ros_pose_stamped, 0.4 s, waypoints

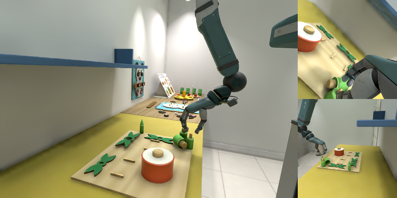R 389 -82 93, 9 -3 -100, 96 -28 9, 24, tips 15 27 124, 21 66 125, 4 66 125. Camera 563 521 324, 0 -98 -19, -100 -1 4
pose: {position: {x: 0.3888, y: -0.0821, z: 0.0929}, orientation: {x: 0.800, y: 0.598, z: 0.026, w: 0.037}}
gripper: {position: 0.0236}
thumb: {thumb_x: 0.0152, thumb_y: 0.0273, thumb_z: 0.1244}
index: {index_x: 0.0211, index_y: 0.0660, index_z: 0.1254}
middle: {middle_x: 0.0038, middle_y: 0.0658, middle_z: 0.1252}

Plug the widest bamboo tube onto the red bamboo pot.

pose: {position: {x: 0.3887, y: -0.0856, z: 0.0714}, orientation: {x: 0.804, y: 0.593, z: 0.028, w: 0.033}}
gripper: {position: 0.0125}
thumb: {thumb_x: 0.0152, thumb_y: 0.0333, thumb_z: 0.1244}
index: {index_x: 0.0211, index_y: 0.0610, index_z: 0.1254}
middle: {middle_x: 0.0038, middle_y: 0.0608, middle_z: 0.1252}
